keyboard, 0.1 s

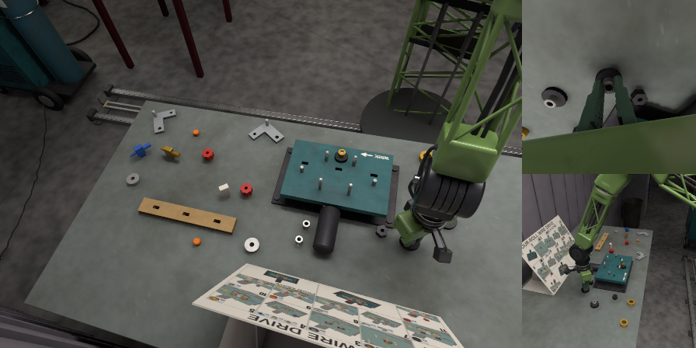R 263 780 298, 0 100 0, -93 0 -36, 18. Base. Camera 1648, -8 84 54, 100 10 0

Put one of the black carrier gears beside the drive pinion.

> a4 r23 w8 x9
